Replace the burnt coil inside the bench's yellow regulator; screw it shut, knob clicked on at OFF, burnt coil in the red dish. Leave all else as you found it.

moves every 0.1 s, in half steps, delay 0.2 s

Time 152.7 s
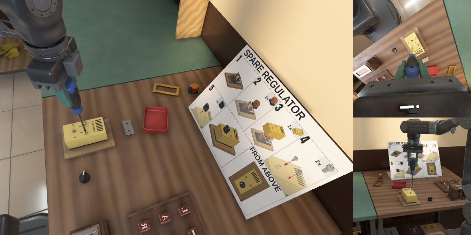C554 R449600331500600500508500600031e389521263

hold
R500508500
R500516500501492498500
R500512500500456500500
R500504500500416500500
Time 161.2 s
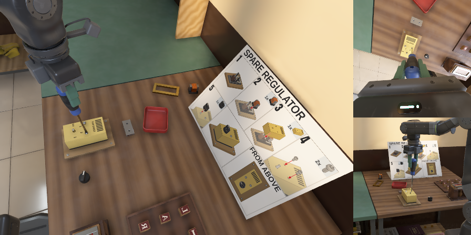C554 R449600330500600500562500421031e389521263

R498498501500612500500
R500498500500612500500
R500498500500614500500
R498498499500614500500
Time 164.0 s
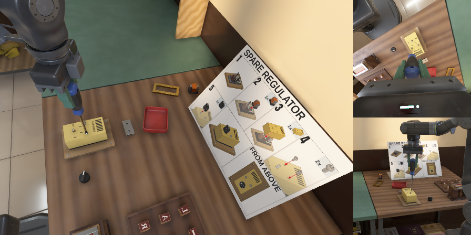C554 R449602331500600500480500598031e389521264

R498502499500386500500
R498502499500384500500
R498502499500384500500
R498502499499386498500
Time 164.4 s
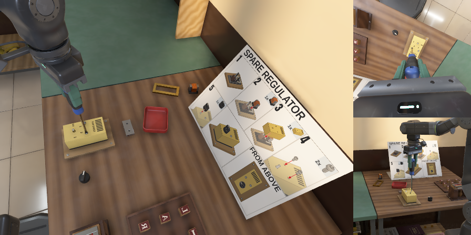C554 R449601331500600500412499548031e389521264

R496502499499386498500
R498502499501386498500
R498502499500386500500
R498502499501386498500
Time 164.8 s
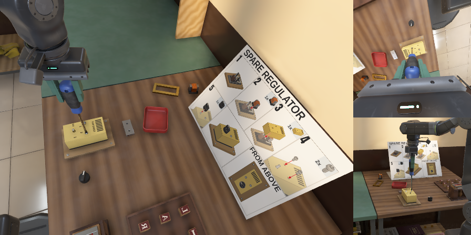C554 R449601331500600500407500464031e389521264

R499502498501386498500
R499502498501386498500
R499502498501386498500
R499502498501384498500
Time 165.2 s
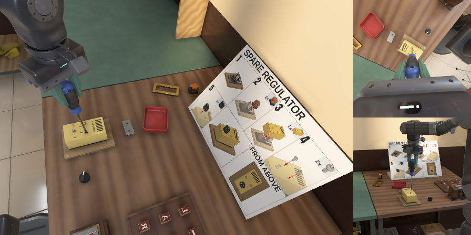C554 R449601331499600500467500406031e389521264

R499502498501384498500
R501502498501386498500
R500502500501394498500
R500502500501434498500
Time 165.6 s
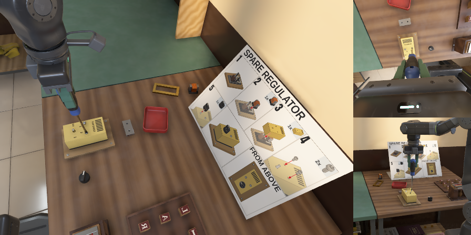C554 R449601330500600500550500414031e389521263

R500502500501476498500
hold
hold
R498496499
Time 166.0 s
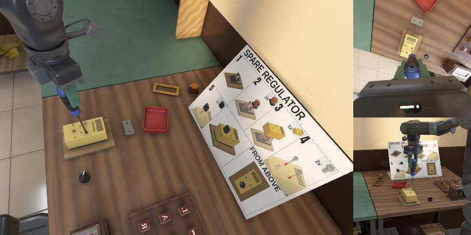C554 R449601330500600500574500432031e389521264

R498490499501508498500
R498490499501548498500
R498494499500592500500
R498498501500610500500
R499498502500612500500
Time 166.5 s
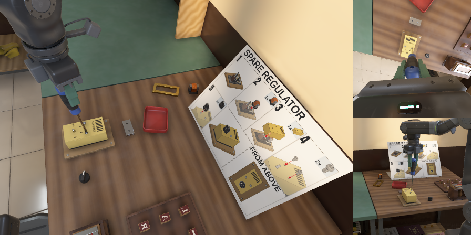C554 R449600330500600500554500416031e389521263

R500498500500612500500
R498498499500612500500
R498498499501614498500
R500498500501614498500
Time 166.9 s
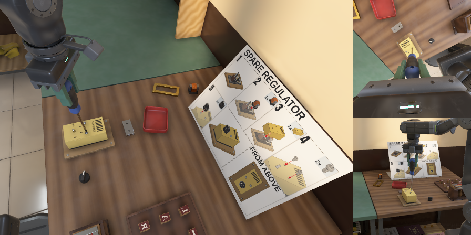C554 R449600331500600500471500404031e389521264

R500500500500612500500
R500500500500612500500
R498498499500614500500
R498498499500614500500
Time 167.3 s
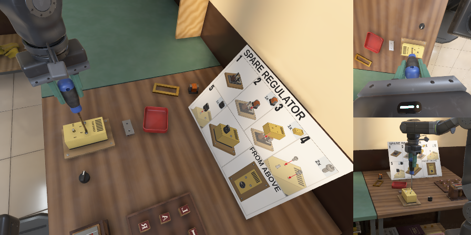C554 R449600331500600500409500460031e389521264

R500498500500614500500
R501498498500612500500
R499498498500612500500
R499498498501614498500
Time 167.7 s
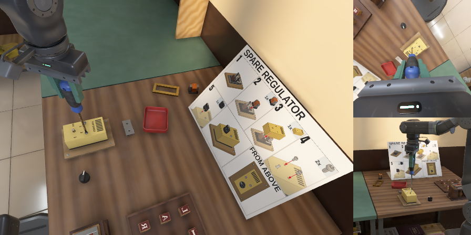C554 R449600331500600499410500544031e389521264

R499498498501614498500
R499500498502612501500
R499500498502612501500
R499498498500614500500
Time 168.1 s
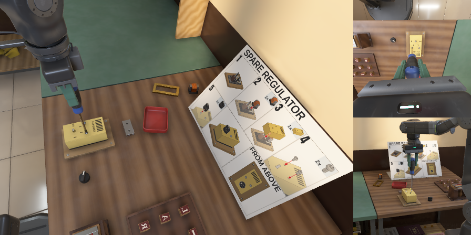C554 R449600331500600500475501597031e389521264

R497498497500614500500
R497500497501606498500
R499504498501566498500
R498508499500514500500
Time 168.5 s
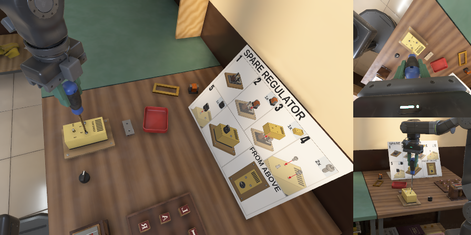C554 R449600330500600500557500582031e389521263

R498506499500454500500
R500502500500410500500
R500502500500390500500
R499502502500386500500
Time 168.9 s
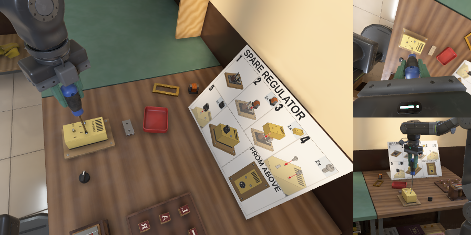C554 R449601330500600500552500586031e389521264

R498502501500386500500
R498502501500388500500
R498502499500388500500
R498502499500386500500
